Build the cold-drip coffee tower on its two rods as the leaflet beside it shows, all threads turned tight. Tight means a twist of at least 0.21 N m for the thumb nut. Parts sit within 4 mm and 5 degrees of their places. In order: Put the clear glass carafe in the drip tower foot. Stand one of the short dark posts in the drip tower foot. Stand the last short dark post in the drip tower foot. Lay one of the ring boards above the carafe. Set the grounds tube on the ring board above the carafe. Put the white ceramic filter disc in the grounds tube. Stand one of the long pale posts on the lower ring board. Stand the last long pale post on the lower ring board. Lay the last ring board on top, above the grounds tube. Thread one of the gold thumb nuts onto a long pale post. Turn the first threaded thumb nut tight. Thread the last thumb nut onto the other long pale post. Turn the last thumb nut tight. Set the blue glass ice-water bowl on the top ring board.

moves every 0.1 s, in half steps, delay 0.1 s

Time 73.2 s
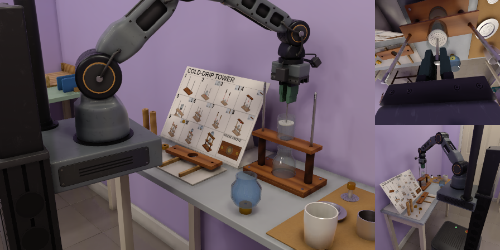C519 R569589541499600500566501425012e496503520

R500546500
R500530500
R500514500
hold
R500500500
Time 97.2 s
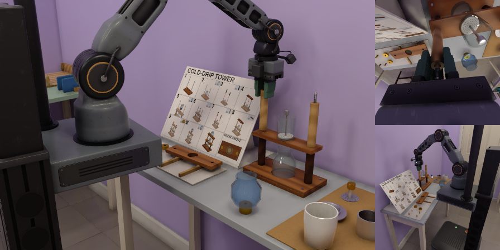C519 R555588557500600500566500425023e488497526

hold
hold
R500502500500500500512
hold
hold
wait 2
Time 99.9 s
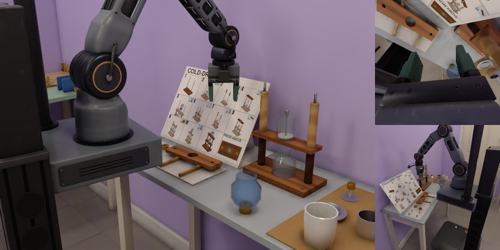C519 R521595567500600500600500505065e472488529

R454564514500466500500
R456564514500466500500
R454564514500464500500
R454562514500466500500
R454564514502466500500
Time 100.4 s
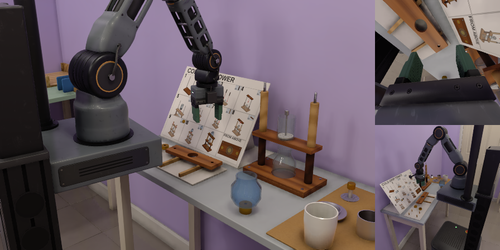C519 R509613572500600500593500538065e474494538

R456564514500464502500
R456562514500466500500
R458560513500468500500
R460554513500470500500
R469542509502476500500
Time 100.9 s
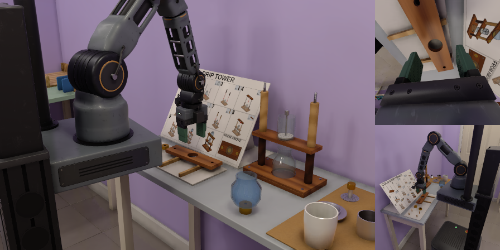C519 R497631576500600500576500566065e476503550

R479530506502484500500
R489516504500490500500
R496506501
hold
hold
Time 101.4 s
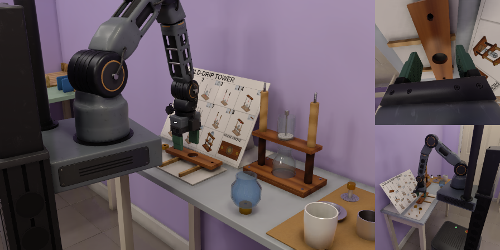C519 R493635576500600500570500572065e476506553

hold
R500520502
R500540502
R500542500
R500532500
R500518498
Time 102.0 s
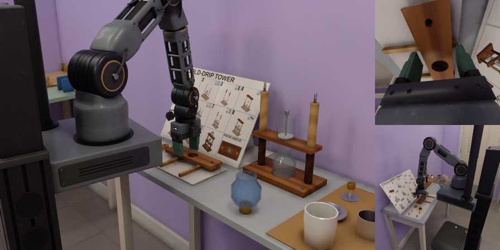C519 R493642577500600500570500572065e479512557

hold
hold
R500498500500500500460
R500500500500500500460
R500500500500500500460
hold
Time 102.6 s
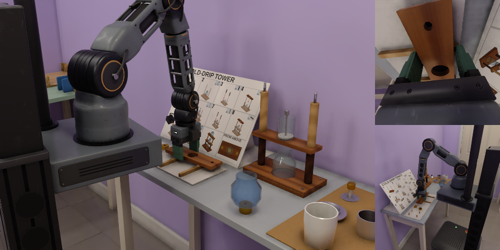C519 R493644576500600500570500572064e479513558

R500500500500500500460
R500500500500500500490
R500500500500500500490
R500500500500500500490
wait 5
R502478500
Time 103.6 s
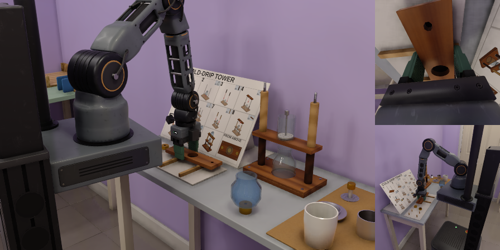C519 R493644576500600500570500572056e479513558

R504452499
R515432493
R530420487
R545416480500502500500
R555416476
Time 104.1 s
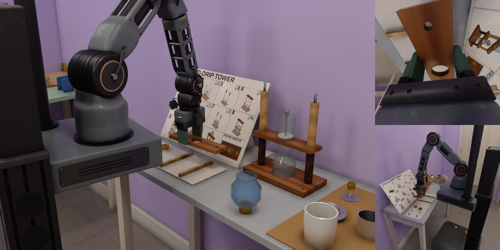C519 R500625574500600500570499571056e476499546

R561418475500502500500
R562418473
R560420473498502500500
R561420475498502500500
R561420475500502500500
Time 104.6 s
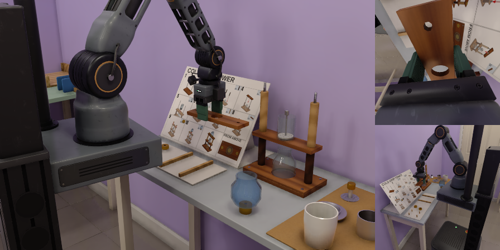C519 R516602566500600500571500570056e473489531

R561418475500502500500
R561418475500502500500
R561420475500502498500
R560420473500502498500
R560422473498502500500
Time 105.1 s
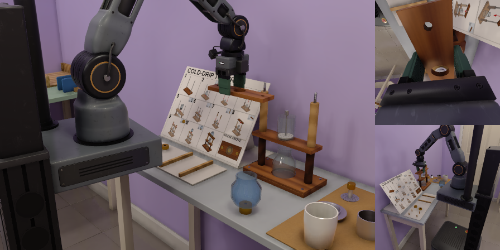C519 R533579559500600501573499569056e471486523

R570432472
R580446468500504500500
R587466463
R591484462
R580508468500502498500
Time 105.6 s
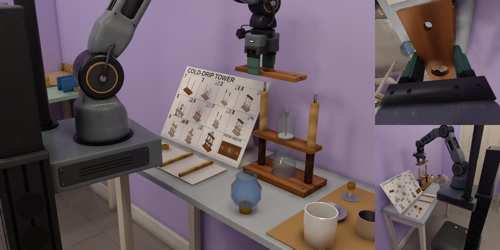C519 R558567549500600500574500567056e481491521

R561526475500504498500
R534532486
R513530496
R502518500
hold
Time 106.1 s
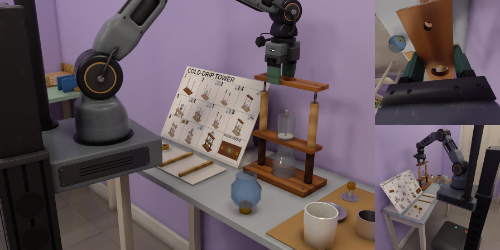C519 R564573546500600500575500566056e488496521

hold
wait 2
R500504500
R500510500498500500500
R500512500
R500510500
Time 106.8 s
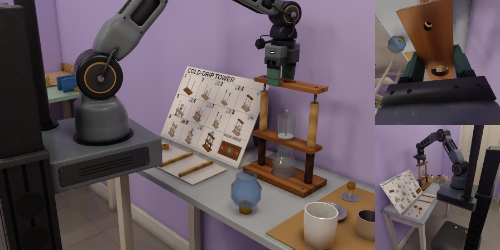C519 R564575546500600499575500566056e489497521

hold
hold
hold
R500516500
R500530500
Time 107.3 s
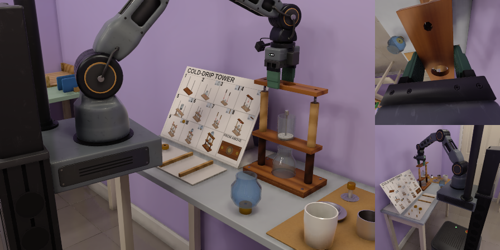C519 R564577546500600499575500566056e490497522

R500530500
R500522500
hold
R500502500
hold
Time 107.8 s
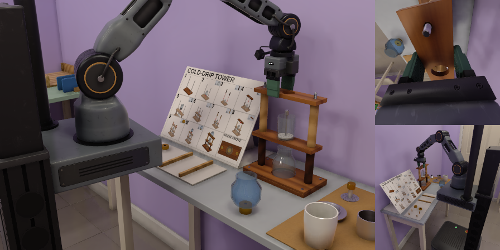C519 R564582546500600500575500566056e491498522

hold
R500502500500500500511
hold
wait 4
R500486500
R500464500
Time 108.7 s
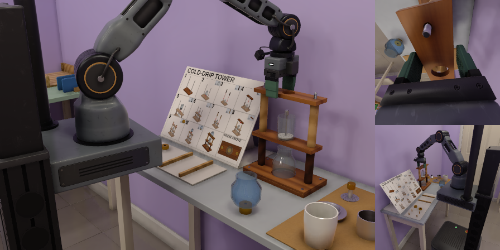C519 R564582546500600499575500566067e491498522

R488452512500496500477
R468454536500490500500
R449466558500486502500
R435486572500482502500
R428506576500478500500
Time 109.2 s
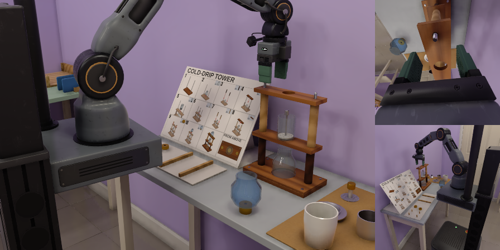C519 R556572555500600500570500572067e482493525

R423520572500478500500
R423534560500480500500
R423548550502482500500
R422560542502484502500
R423566536500486502500
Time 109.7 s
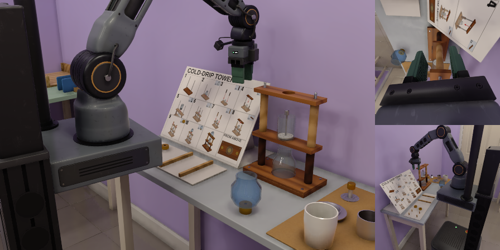C519 R535581573500600500554500584044e474490530

R425568533500486500500
R424568531500484500500
R426568531500484500500
R426570531500486502500
R424568531502486502500
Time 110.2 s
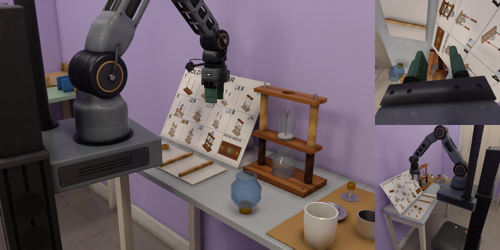C519 R514600582500600499541501591044e471492539

R425568533502486500500
R427566533500486500500
R424568531500484500500
R424568531502484500500
R424568531500486502500
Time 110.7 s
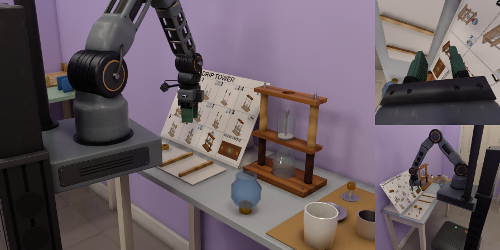C519 R492620591500600500528500596044e468500553

R430564530500486502500
R434560530502486500500
R445548524502490500500
R464532516500494500500
R479518508500496500500
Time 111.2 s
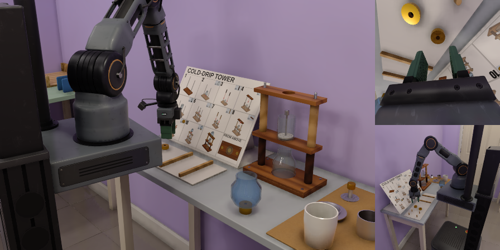C519 R475635599500600500517500599044e462510565

R492508503
hold
hold
R500498500
hold
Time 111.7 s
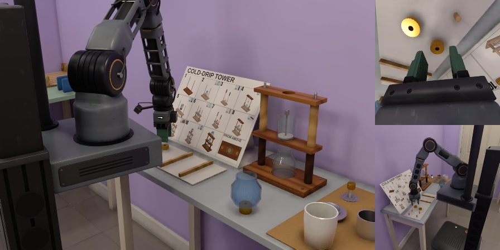C519 R473637600500600500515500599044e461511566

R500502500
R500522500
R500540500
R500542500
R500534498
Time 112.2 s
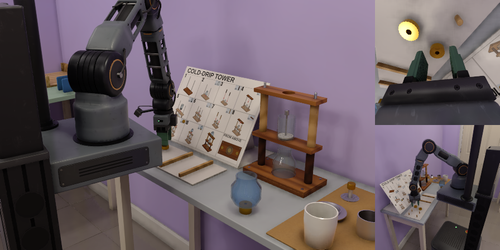C519 R473643600500600500515500599044e462516569

R502518500
R502506500
hold
R500500498500500500460
R500500500500500500460
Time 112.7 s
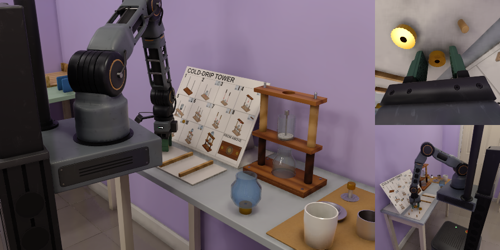C519 R473646599500600500515500599044e463518570

R500498500500500500460
hold
R500500500500500500460
R500500500500500500467
hold
hold
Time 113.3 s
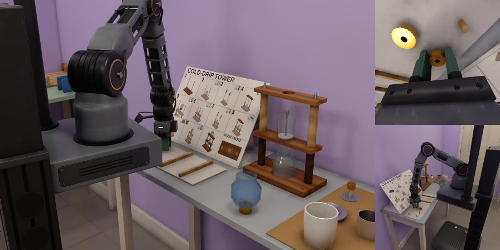C519 R473646599500600500515500599029e463518570

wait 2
R500478500
R504456497
R518438485
R535428469
R551428457
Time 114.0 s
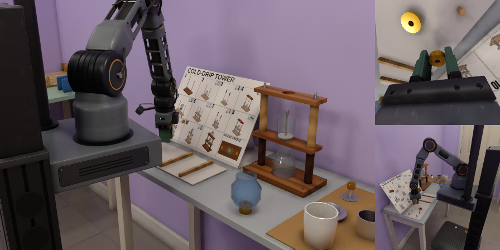C519 R479631595500600501515499599029e464507562

R560438449
R565440444
R567440444
R565440444
R563442444
